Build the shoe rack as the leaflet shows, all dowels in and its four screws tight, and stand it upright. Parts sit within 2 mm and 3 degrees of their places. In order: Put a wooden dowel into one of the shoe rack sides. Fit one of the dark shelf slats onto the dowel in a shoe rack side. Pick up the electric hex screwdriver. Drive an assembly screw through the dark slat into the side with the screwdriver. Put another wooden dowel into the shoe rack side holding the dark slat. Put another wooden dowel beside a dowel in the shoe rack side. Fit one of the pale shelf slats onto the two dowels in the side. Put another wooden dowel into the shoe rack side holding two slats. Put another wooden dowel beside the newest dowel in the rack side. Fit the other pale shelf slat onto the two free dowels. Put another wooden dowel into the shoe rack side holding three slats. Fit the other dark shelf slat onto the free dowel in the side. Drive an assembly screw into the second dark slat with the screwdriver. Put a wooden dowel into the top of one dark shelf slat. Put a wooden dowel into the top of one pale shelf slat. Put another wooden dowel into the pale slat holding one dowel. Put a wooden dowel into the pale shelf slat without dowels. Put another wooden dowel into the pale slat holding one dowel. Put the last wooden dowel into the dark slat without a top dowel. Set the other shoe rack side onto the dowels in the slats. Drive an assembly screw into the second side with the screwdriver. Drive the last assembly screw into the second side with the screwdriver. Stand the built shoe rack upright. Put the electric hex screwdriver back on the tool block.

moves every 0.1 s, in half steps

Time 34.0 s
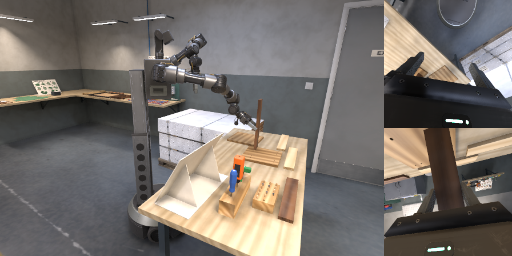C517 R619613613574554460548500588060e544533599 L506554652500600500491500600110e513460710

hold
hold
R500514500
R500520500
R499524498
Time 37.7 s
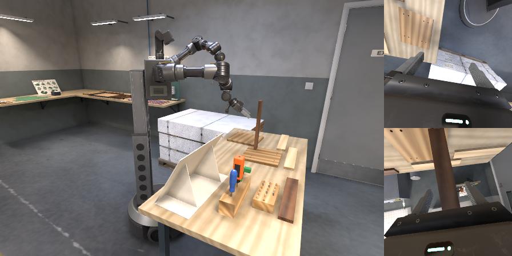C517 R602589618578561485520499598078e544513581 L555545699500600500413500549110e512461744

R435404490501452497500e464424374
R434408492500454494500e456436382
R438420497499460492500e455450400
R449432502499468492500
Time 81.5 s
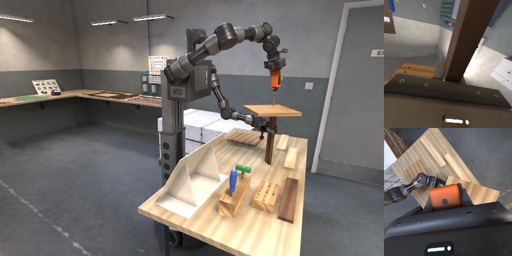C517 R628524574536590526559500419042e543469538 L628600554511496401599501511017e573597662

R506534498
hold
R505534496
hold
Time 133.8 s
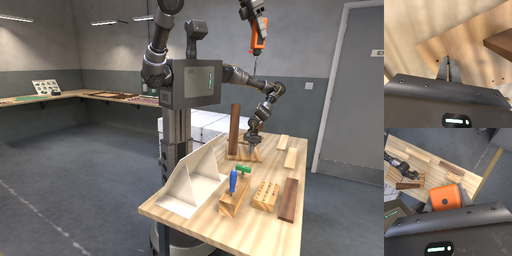C517 R567477470543590507516500401042e479439483 L601647581500600499432501573006e643546617

L500516500
L501516502
L500510500
L500506500
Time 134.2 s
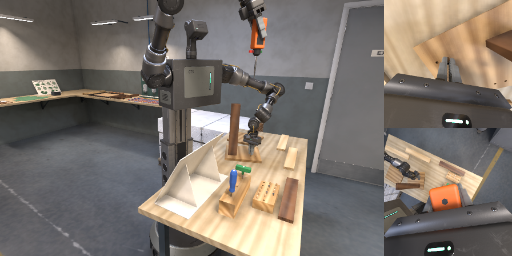C517 R567477470543590507516500401042e479439483 L602649582500600499432500573006e643547617

L500506500
hold
hold
hold
L500510500
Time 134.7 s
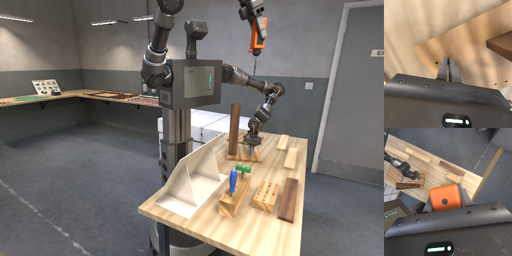C517 R567477470543590507516500401042e479439483 L602650581500600499432501573006e643548617

L500514500
L500518500
L500520500
hold
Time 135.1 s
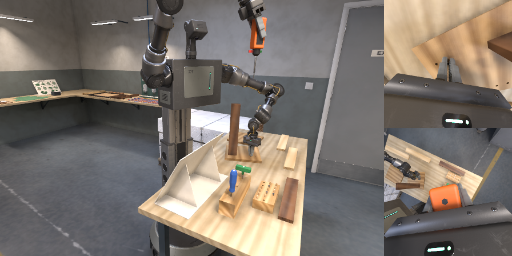C517 R566477470543590507516500401042e479439483 L602651581500600499432501573006e643549617

hold
L501514502
hold
hold
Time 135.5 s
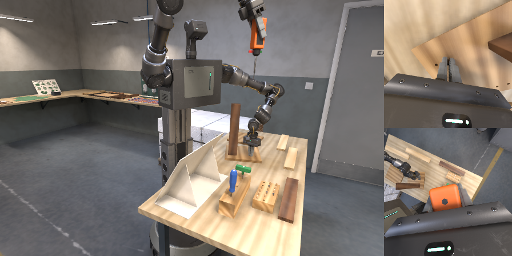C517 R567477470543590507516500401042e479439483 L601652581500600499432501573006e642549617

L501506502
L501502502500500500511
hold
hold
hold
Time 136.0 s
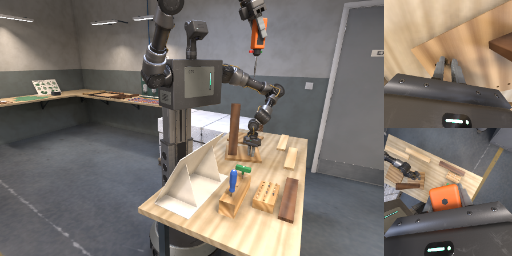C517 R567477470543590507516500401042e479439483 L602652581500600499432501574017e642549617

L498496501
L497490499
L499480498500500500504
L500464496
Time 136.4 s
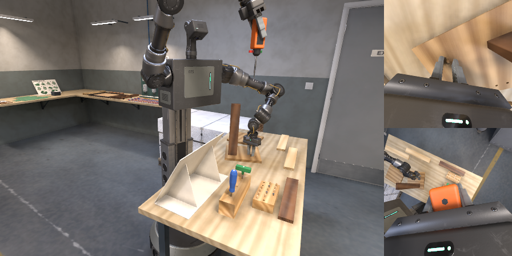C517 R567477470543590507516500401042e479439483 L601650581500600499432501574021e643548617

L500450489
L499448460
L499454429
L498458401
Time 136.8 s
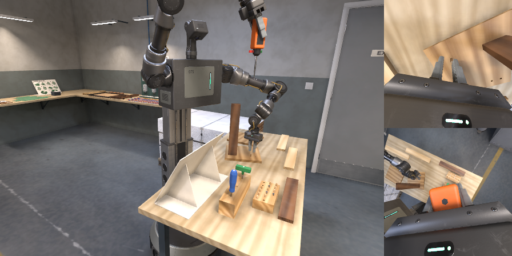C517 R567477470543590507516500401042e479439483 L601641574500600499432501574021e644544610

L498462390
L498466384e493474384
L499470382
L498474380
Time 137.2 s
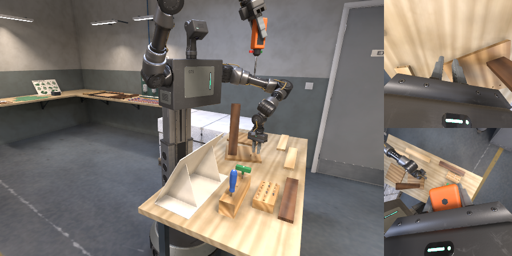C517 R567477470543590507516500401042e479439483 L601634552500600499432501573021e643539588

L498480380
L499486377500500500500
L497494378
L499500375
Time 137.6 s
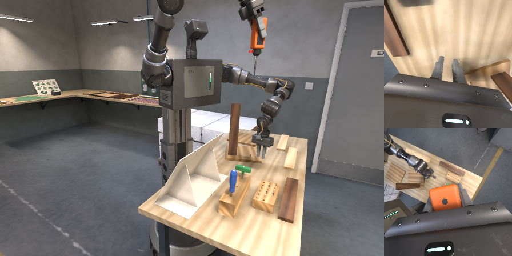C517 R567477470543590507516500401042e479439483 L601631531500600500432500573021e637537569

L499506377
L500512379
L498516384
L497522393
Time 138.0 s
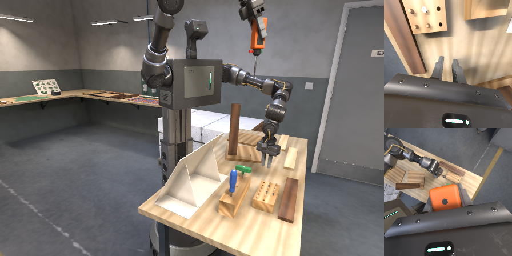C517 R567477470543590507516500401042e479439483 L601633503500600500432500573021e626538551

L499522408
L501520428
L501516445
L501512465
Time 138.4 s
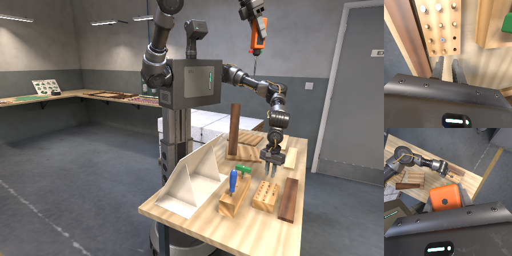C517 R567477470543590507516500401042e479439483 L600637489500600500432500573021e615540540

L500508478
L501504491
L500502496500502500500
L500500500
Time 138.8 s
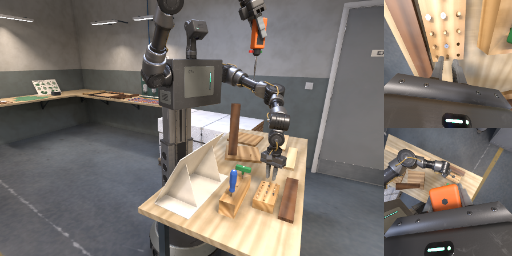C517 R567477470543590507516500401042e479439483 L600638484500600500433500574021e612541537

L500500500500500500500
hold
L501502502
L499508503
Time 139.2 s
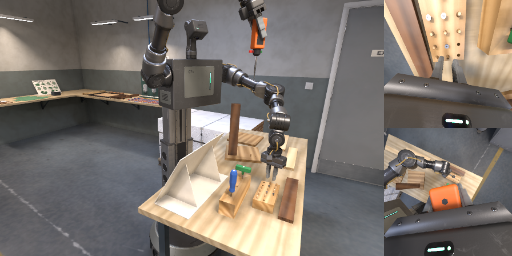C517 R567477470543590507516500401042e479439483 L601638484500600500433500574021e611541537

L501516502
L500520500
L500522500
L500520500
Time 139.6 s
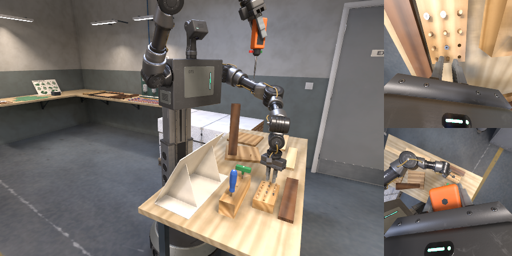C517 R567477470543590507516500401042e479439483 L601642484500600500433500574021e610544537

L500516500
L498512501
hold
L501502502
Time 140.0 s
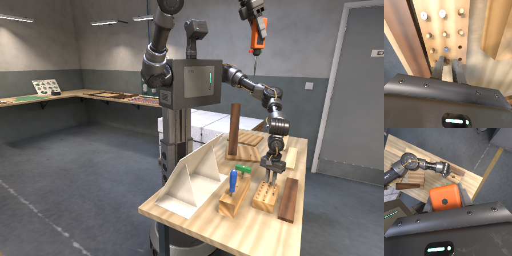C517 R567477470543590507516500401042e479439483 L600645484500600500433500574021e609545537

hold
L500500500500498500479
hold
hold
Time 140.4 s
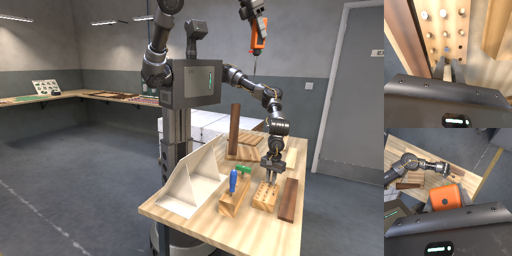C517 R567477470543590507516500401042e479439483 L601645484500600500432500573010e609545537

hold
hold
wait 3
L501492502
L501480502
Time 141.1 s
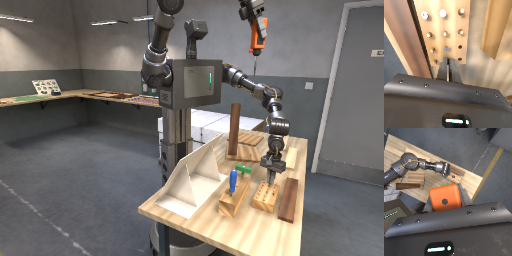C517 R567477470543590507516500401042e479439483 L601645484500600500432500573006e609545537

L500462504
L499450513
L504450542
L506460573
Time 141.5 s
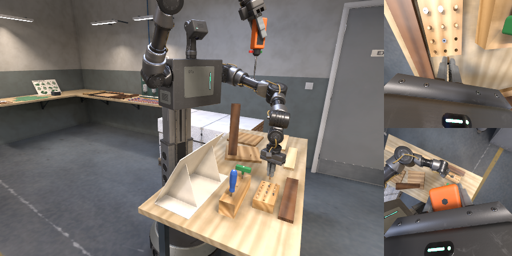C517 R567477470543590507516500401042e479439483 L601635490500600500432500573006e615540540

L509470600
L510476613
L510482619
L510486624
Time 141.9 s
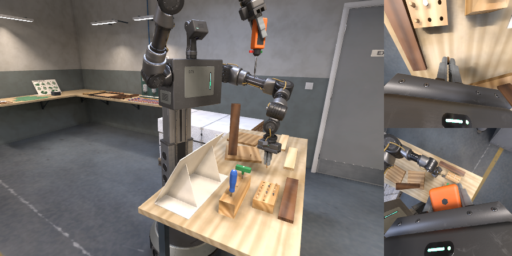C517 R567477470543590507516500401042e479439483 L603631512500600499432501573006e630537556

L509492626e555490592
L510500624
L510508625
L510514624
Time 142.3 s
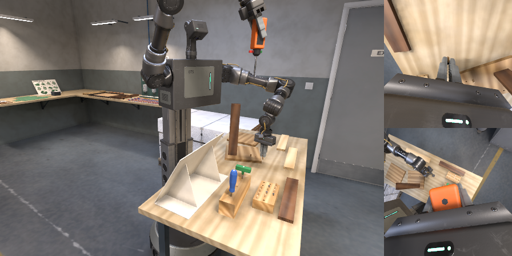C517 R567477470543590507516500401042e479439483 L605631536500600500432500573006e640536575

L510520624
L509524622500502500500
L509530617
L508534614
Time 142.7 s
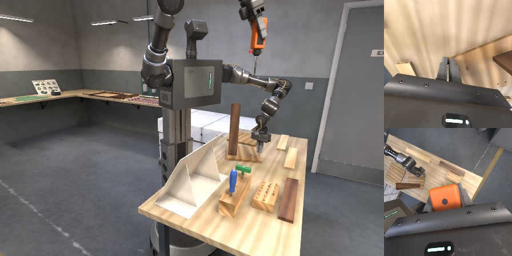C517 R567477470543590507516500401042e479439483 L607636560500600500433500574006e645539597

L508536603
L507534590
L507528569
L504522548
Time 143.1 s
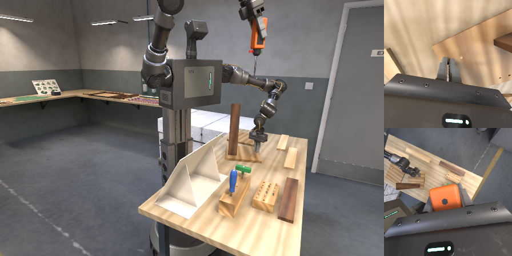C517 R567477470543590507516500401042e479439483 L609642576500600500433500574006e645542615

L502516532
L501508519
L500504511
hold
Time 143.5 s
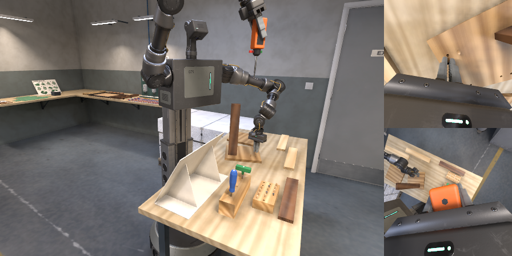C517 R567477470543590507516500401042e479439483 L609644580500600500433500574006e644542620

hold
hold
L500504500
L500510500
L500514500
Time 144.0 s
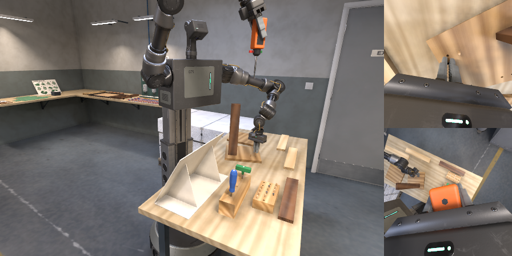C517 R567477470543590507516500401042e479439483 L609645580500600500433500574006e644543620

L500514500
L501514502
L503516501
L500514500
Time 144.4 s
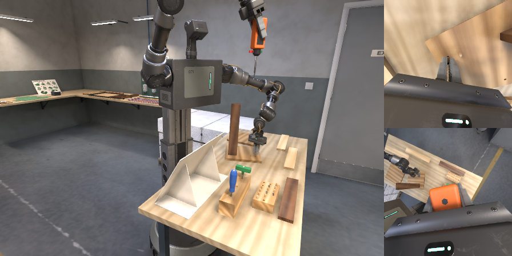C517 R567477470543590507516500401042e479439483 L610649580500600500433500574006e644545620

L498510501e500500489
L500506500e501498491
L500506500e500500496
Le500502500
hold
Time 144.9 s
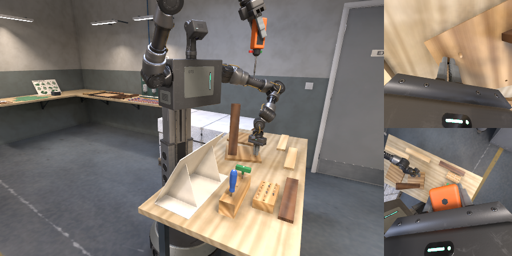C517 R567477470543590507516500401042e479439483 L610650580500600500433500574006e644544619

hold
L500510500
L500514500
L500518500
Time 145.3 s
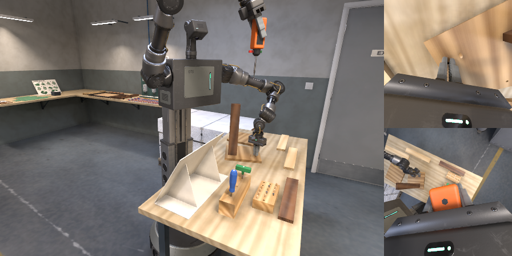C517 R567477470543590507516500401042e479439483 L610650580500600500433500574006e644545619

L500520500
L500518500
hold
hold
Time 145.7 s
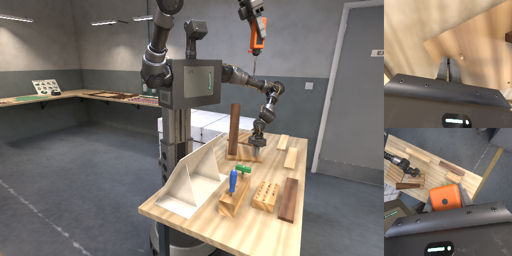C517 R566477470543590507516500401042e479439483 L610652580500600500433500574006e643546619

hold
hold
hold
L500506500
L500504500501500502511
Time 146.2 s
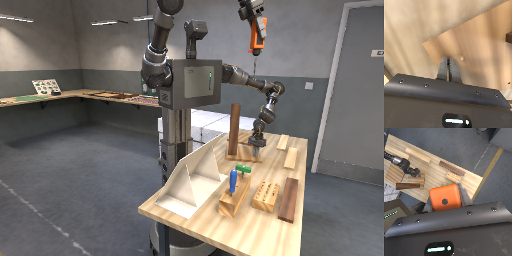C517 R567477470543590507516500401042e479439483 L610652580500600500433500574006e643546619

hold
hold
hold
L498496501
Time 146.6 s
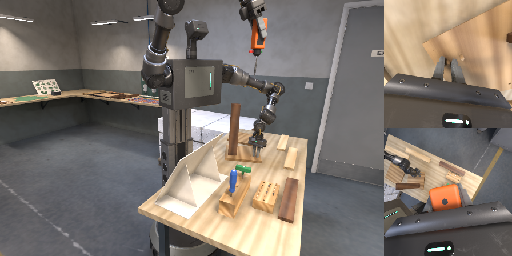C517 R567477470542590507516500401042e479439483 L610653580499600500433499574017e643546619

L498488501
L500480500499498498540
L500464500500498500540
L503452501500494500540
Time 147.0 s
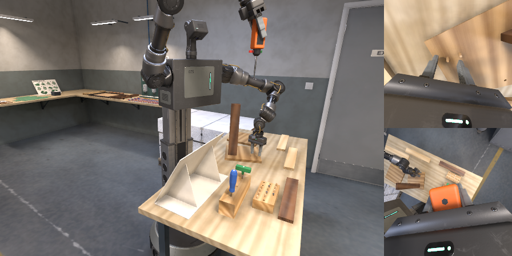C517 R567477470543590507516500401042e479439483 L610648580499600500432500573053e644544619

L507456501501482502532
L513474505504470505500
L516486507505460507500
L518490506503454507500
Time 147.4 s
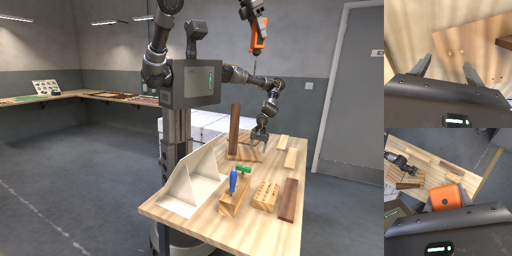C517 R567477470543590507516500401042e479439483 L612642581496600502418496557078e645540622

L518492506504448509500
L516494507504448509500
L512494508506448508500
L511494506506448508500
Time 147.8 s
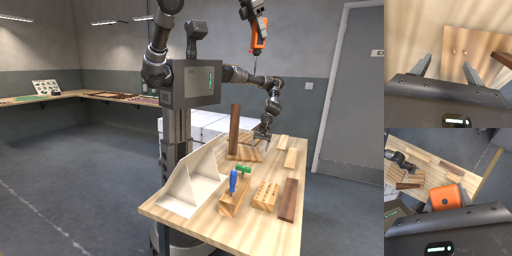C517 R567477470543590507516500401042e479439483 L615641582490600502404490528078e644538627

L510494504506448508500
L509496505506448508500
L507498506504448509500
L509498505505448511500
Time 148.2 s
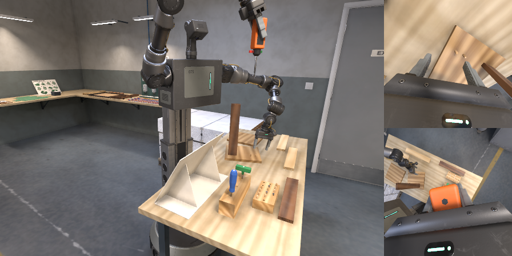C517 R567477470543590507516500401042e479439483 L617640583483598500402483487078e644537630

L509498505506448510500e499490513
L508498503508448510500
L508498503508448510500
L507498501506450510500
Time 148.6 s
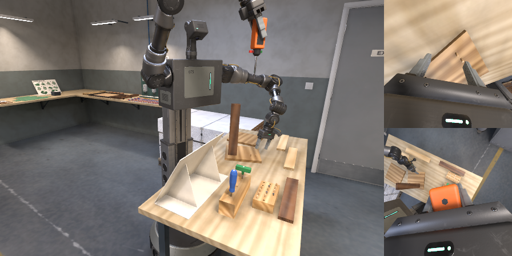C517 R567477470543590507516500401042e479439483 L619640584476597498415478452078e643535633

L508498503506448510500
L508498503507448512500
L510498503509448511500
L511498500509448511500
